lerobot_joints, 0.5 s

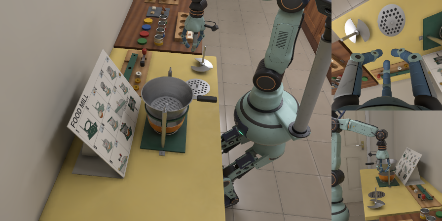R joints 42 -12 111 8 73 -62, 260 -203 204, 1 1 -100, 95 31 1, 24, tips 0 -20 147, 18 10 147, -17 10 147. Torso joints 161. Base. Camera 682 814 882, -21 -67 -71, -97 26 4
{"j1.pos": 41.7, "j2.pos": -11.8, "j3.pos": 110.5, "j4.pos": 8.4, "j5.pos": 72.9, "j6.pos": -61.9, "grip.pos": 17, "thumb_x.pos": 0.0, "thumb_y.pos": -19.8, "thumb_z.pos": 146.7, "index_x.pos": 17.5, "index_y.pos": 9.5, "index_z.pos": 147.0, "middle_x.pos": -17.3, "middle_y.pos": 10.1, "middle_z.pos": 146.7, "t1.pos": 161.4, "forward.pos": 0.0, "left.pos": 0.0, "turn_left.pos": 0.0}

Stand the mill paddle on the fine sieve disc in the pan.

{"j1.pos": 62.9, "j2.pos": -10.4, "j3.pos": 115.6, "j4.pos": 10.3, "j5.pos": 69.5, "j6.pos": -69.8, "grip.pos": 17, "thumb_x.pos": 0.0, "thumb_y.pos": -19.5, "thumb_z.pos": 146.7, "index_x.pos": 17.7, "index_y.pos": 9.5, "index_z.pos": 147.0, "middle_x.pos": -17.4, "middle_y.pos": 10.1, "middle_z.pos": 146.7, "t1.pos": 161.4, "forward.pos": -0.1, "left.pos": 0.0, "turn_left.pos": 0.0}
